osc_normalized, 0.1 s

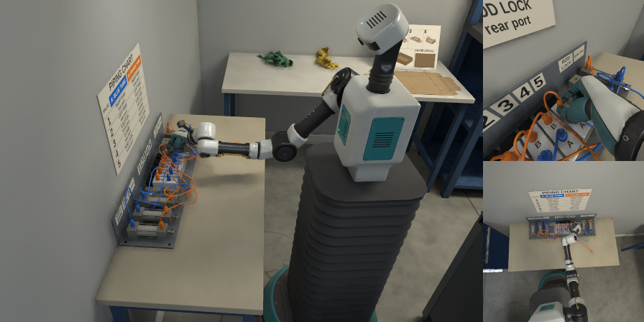R 685 -314 926, 64 20 -74, 30 -95 1, 0, tips 16 40 124, 15 61 127, 7 46 62, -10 43 56, -22 41 51. Base. Camera 468 962 1864, -6 -79 -61, -100 6 2

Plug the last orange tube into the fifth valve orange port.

[0.000, 0.000, 0.000, 0.000, 0.000, 0.000, 1.00, -0.009, -0.099, 0.027, -0.019, 0.103, 0.031, 0.000, -0.012, 0.014, 0.000, -0.008, 0.034, -0.001, -0.008, 0.008, 0.000, 0.000, 0.000]
